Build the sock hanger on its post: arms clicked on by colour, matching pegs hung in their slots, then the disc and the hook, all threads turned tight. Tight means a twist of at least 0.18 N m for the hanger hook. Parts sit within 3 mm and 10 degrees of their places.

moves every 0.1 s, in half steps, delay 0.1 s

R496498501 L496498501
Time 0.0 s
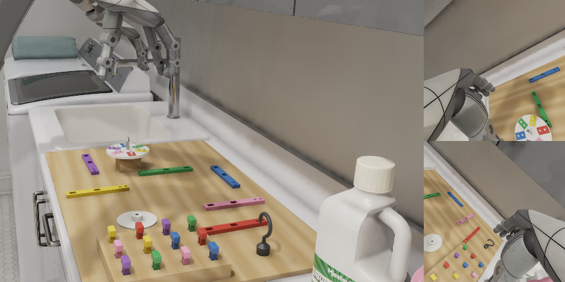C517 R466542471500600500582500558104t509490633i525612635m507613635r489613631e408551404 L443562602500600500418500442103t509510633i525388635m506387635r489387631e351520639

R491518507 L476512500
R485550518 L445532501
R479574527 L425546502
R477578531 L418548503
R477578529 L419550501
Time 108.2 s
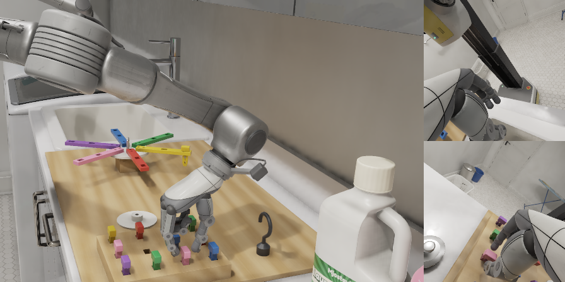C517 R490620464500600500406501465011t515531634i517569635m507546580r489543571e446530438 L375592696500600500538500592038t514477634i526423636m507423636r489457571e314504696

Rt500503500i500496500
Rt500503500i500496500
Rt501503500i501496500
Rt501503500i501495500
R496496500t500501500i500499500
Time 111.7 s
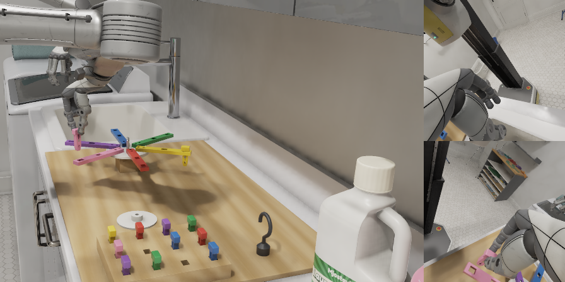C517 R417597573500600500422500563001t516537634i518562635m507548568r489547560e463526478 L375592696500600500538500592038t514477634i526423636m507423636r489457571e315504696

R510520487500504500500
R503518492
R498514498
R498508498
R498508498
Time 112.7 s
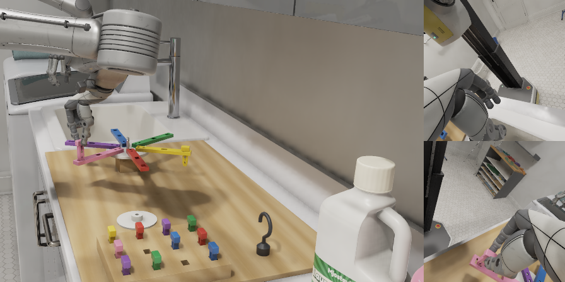C517 R419605571500600500424500565001t516537634i518562635m507548568r489547560e463531476 L375592696500600500538500592038t514477634i526423636m507423636r489457571e315504696

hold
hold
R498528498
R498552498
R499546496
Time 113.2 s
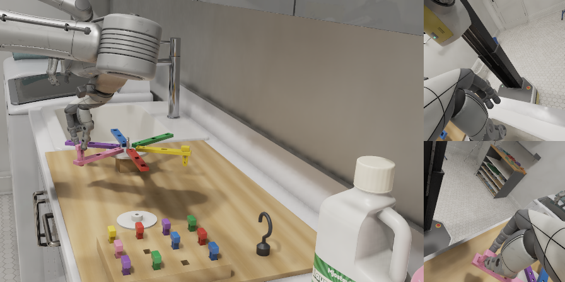C517 R419609571500600499424501565000t517539634i518559635m507548568r489547560e463533476 L375592696500600500538500592038t514477634i526423636m507423636r489457571e315504696

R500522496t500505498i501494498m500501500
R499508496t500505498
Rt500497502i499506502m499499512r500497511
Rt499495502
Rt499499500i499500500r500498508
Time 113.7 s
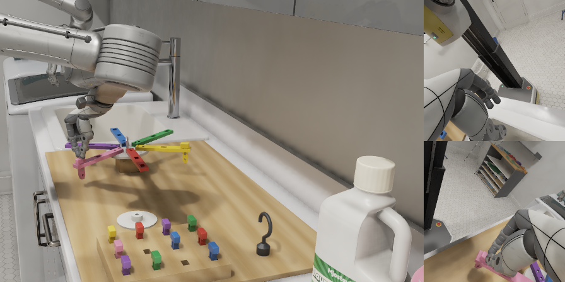C517 R419614571500600500424500565000t517543633i518559635m507547575r489544566e462537477 L375592696500600500538500592038t514477634i526423636m507423636r489457571e315504696

R500502498t500502499i501495498m500500501r500500501
R500502498t499498500i500499499
R500504498t498489502i499510501m501500500r500500501
Rt497483501i498516501m500500501
Rt497482502i499515501
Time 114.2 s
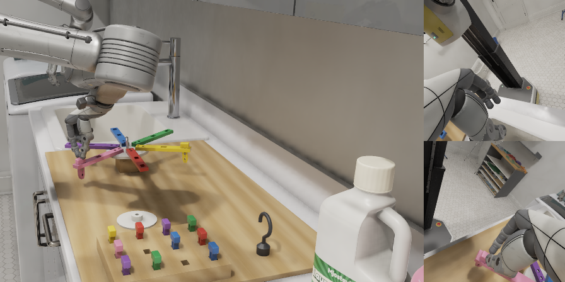C517 R419614571500600500424501565000t517540633i517564635m507547579r489544571e462538477 L375592696500600500538500592038t514477634i526423636m507423636r489457571e315504696

Rt497485501i499508500
R499492496t499496500
R499466494500496500500
R504442484500490500500t500502500
R522442452500478500500
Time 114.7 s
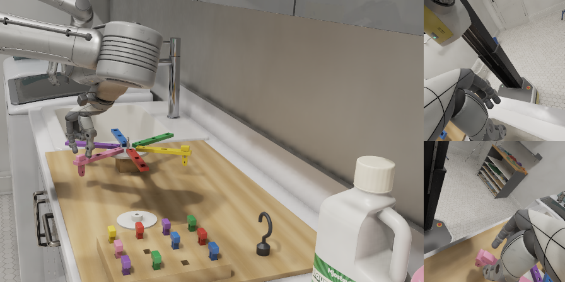C517 R420610571500600500423500563020t514525634i516575635m507547580r489544571e462536476 L375592696500600500538500592038t514477634i526423636m507423636r489457571e315504696

R543458417500468500500t500501500
R555480396500464502500
R560500389500462502500
R561512387498462500500e477486443
R560514389498462500500
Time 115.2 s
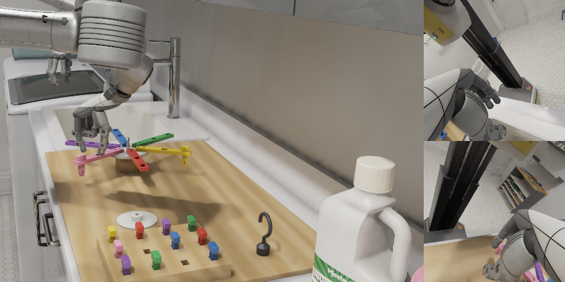C517 R432604548500600501407500538019t515526634i516575635m507547580r489544571e458526460 L375592696500600500538500592038t514477634i526423636m507423636r489457571e315504696

R558512390496462500500
R560512389496460500500
R561514387498462500500e480490465
R561514387498462500500
R561512387496462500500
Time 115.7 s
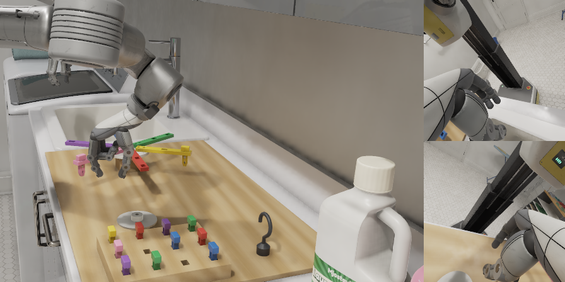C517 R448607519500600502400500504019t515526634i516575635m507547580r489544571e451523446 L375592696500600500538500592038t514477634i526423636m507423636r489457571e314505696

R558514388496462500500
R558514390498462498500
R555516396498464498500e488500482
R542524419496470498500e497502496
R529530445496478498500
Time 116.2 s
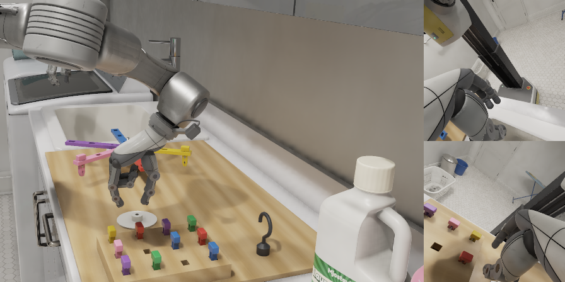C517 R464611492500600502404500472019t515526634i516575635m507547580r489544571e446522438 L375592696500600500538500592038t514477634i526423636m507423636r489457571e314504696

R513520473498486498500
R503506490498494500500
hold
hold
R498510498t500501500i500499500
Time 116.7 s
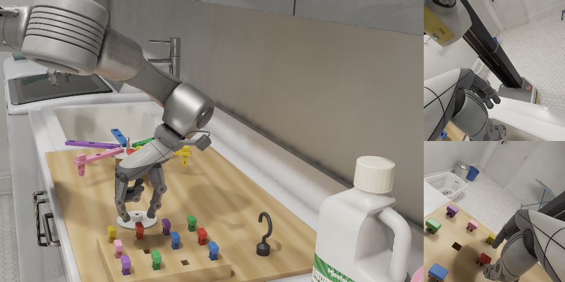C517 R466615487500600500407500464019t515526634i516575635m507547580r489544571e445523438 L375592696500600500538500592038t514477634i526423636m507423636r489457571e314505696

R498522498500502498500t501505500i500496500
R498524498
R498520498t501504500i500496500
R498512498t501504500i500496500
R498504500i500496500
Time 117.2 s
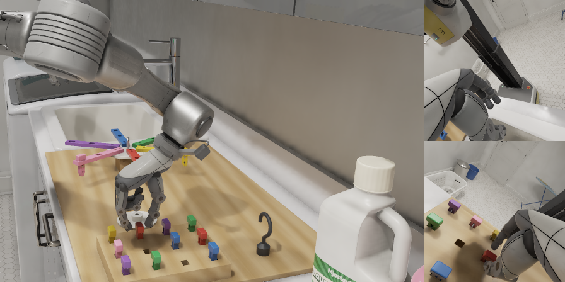C517 R466620487500600500406501465012t515531634i516571635m507547580r489544571e446526438 L375592696500600500538500592038t514477634i526423636m507423636r489457571e314505696

Rt500503500i500496500
Rt500503500i500495500
Rt500503500i500495500
Rt501504500i501495500
Rt501504500i501495500
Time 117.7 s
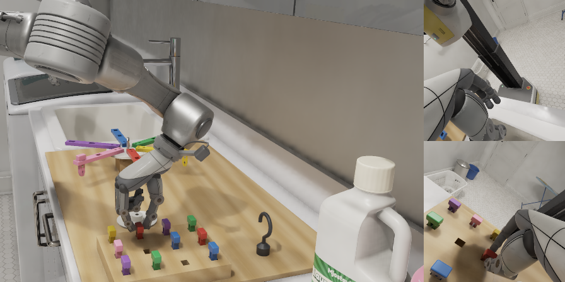C517 R466620487501600500407501465004t516536634i517564636m507547580r489544571e446526439 L375592696500600500538500592038t514477634i526423636m507423636r489457571e314505696

R498496498t500501500i500498500
R498488498t500504499i500495498m500500499r500500499
R498474500t501509497i502491496m500500496r500500497
R497450506t501511496i502489496
R495432522t501511496m500500497r500500497
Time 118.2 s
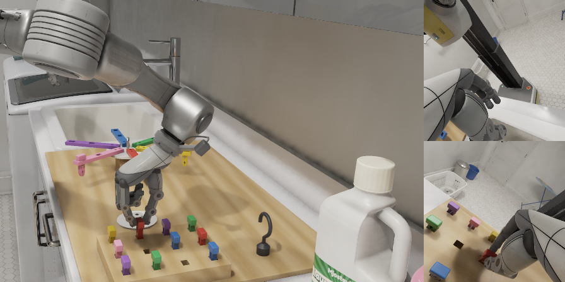C517 R466617487501600500407501464001t516537634i518562635m507547577r489544569e446525438 L375592696500600500538500592038t514477634i526423636m507423636r489457571e314505696

R490436561t501511497m500500497r500500497
R485452601t501511497m500500497r500500497e543496562
R484466627t501511497m500500497r500500497e552504581
R486474631t501511497m500500497r500501497e553512591
R484478629e548512597
